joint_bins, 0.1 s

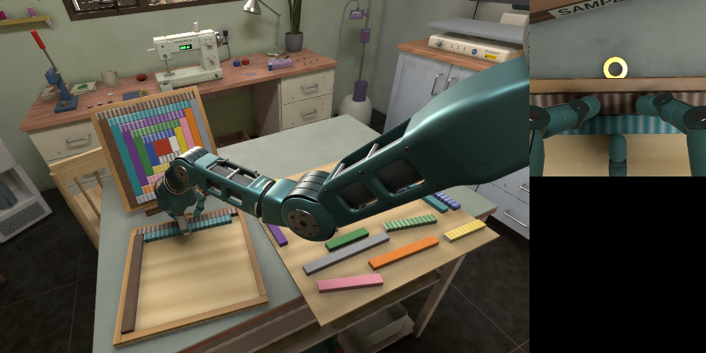R joints -18 34 62 5 -49 159, 645 169 43, 20 -9 -98, -82 -56 -11, 41, tips 0 -28 152, 25 14 152, -25 15 152. Torso joints 695. Base. Camera 73 330 583, 64 -48 -60, -64 -76 -7

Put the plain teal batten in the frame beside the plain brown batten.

131 128 131 133 121 128 55 128 128 128 128 128 129 127 128 128 128 128 128 128
